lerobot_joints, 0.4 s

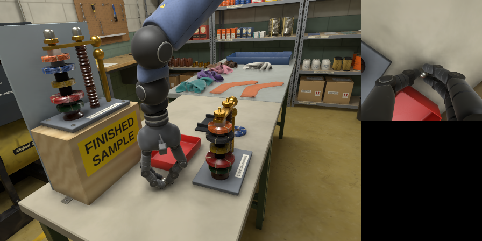R joints -51 130 26 111 -52 11 128, 678 -469 902, 0 -1 -100, 97 23 0, 5, tips 0 -15 176, 15 11 177, -15 15 178. Torso joints 702. Base. Camera 560 31 1306, 11 -91 -41, -99 -8 -8
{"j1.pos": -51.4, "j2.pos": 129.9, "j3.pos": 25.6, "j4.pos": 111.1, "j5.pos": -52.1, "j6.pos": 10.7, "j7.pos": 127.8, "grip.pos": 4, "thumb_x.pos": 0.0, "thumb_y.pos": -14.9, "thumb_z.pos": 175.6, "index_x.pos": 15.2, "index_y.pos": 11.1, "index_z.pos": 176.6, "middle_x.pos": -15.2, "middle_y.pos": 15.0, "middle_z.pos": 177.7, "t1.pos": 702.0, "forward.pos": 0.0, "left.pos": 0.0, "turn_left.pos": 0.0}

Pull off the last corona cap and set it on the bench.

{"j1.pos": -51.4, "j2.pos": 129.9, "j3.pos": 25.6, "j4.pos": 111.1, "j5.pos": -52.1, "j6.pos": 10.8, "j7.pos": 127.7, "grip.pos": 9, "thumb_x.pos": 0.0, "thumb_y.pos": -19.3, "thumb_z.pos": 176.1, "index_x.pos": 15.2, "index_y.pos": 15.5, "index_z.pos": 176.8, "middle_x.pos": -15.2, "middle_y.pos": 19.8, "middle_z.pos": 178.0, "t1.pos": 701.9, "forward.pos": 0.0, "left.pos": 0.0, "turn_left.pos": 0.0}
